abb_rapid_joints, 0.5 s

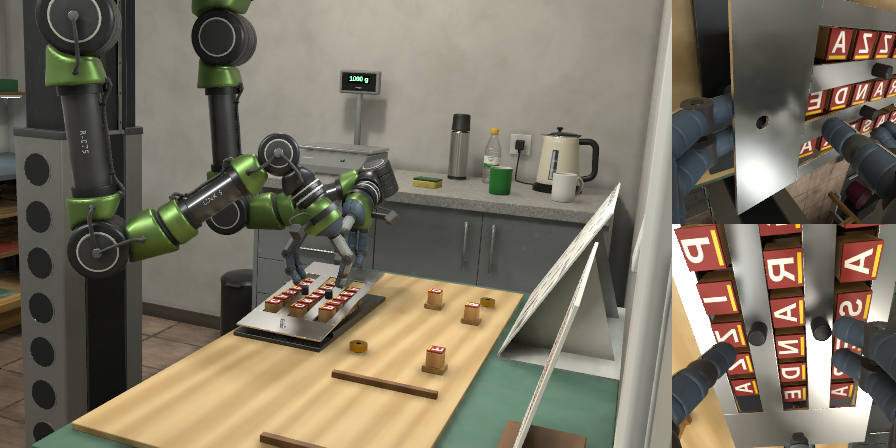R joints -33 -1 127 -13 -86 -148, 429 -2 88, 0 17 -98, -100 -1 0, 63, tips 0 -41 145, 12 40 147, -12 40 146. L joints 15 -3 114 78 -110 108, 423 133 83, 0 -53 -85, 1 -85 53, 51, tips 0 34 145, 12 -34 147, -12 -33 146. Torso joints 616. Base. Camera 937 -1173 442, -37 91 -19, 92 39 5
T_ROB_R: MoveAbsJ [-32.8,-1.5,126.7,-13.3,-86.2,-148.0], vmax, fine, tool0;
T_ROB_R: g_MoveTo 63.4;
T_ROB_R: Set_thumb [0.0,-40.8,145.5];
T_ROB_R: Set_index [11.5,39.8,146.7];
T_ROB_R: Set_middle [-11.5,39.7,146.5];
T_ROB_L: MoveAbsJ [14.9,-2.5,114.4,78.2,-109.7,107.6], vmax, fine, tool0;
T_ROB_L: g_MoveTo 50.5;
T_ROB_L: Set_thumb [0.0,34.0,145.3];
T_ROB_L: Set_index [11.5,-33.9,146.7];
T_ROB_L: Set_middle [-11.5,-33.4,146.5];
Set_torso [616.1];
Set_base [0.0,0.0,0.0];

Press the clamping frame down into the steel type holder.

T_ROB_R: MoveAbsJ [-32.8,-0.9,127.3,-13.3,-87.5,-148.3], vmax, fine, tool0;
T_ROB_R: g_MoveTo 63.0;
T_ROB_R: Set_thumb [0.0,-40.8,145.4];
T_ROB_R: Set_index [11.5,40.2,146.7];
T_ROB_R: Set_middle [-11.5,40.0,146.5];
T_ROB_L: MoveAbsJ [15.6,-3.2,111.1,76.9,-109.5,103.3], vmax, fine, tool0;
T_ROB_L: g_MoveTo 50.2;
T_ROB_L: Set_thumb [0.0,33.7,145.2];
T_ROB_L: Set_index [11.5,-32.7,147.2];
T_ROB_L: Set_middle [-11.5,-33.0,146.2];
Set_base [0.1,0.0,0.0];
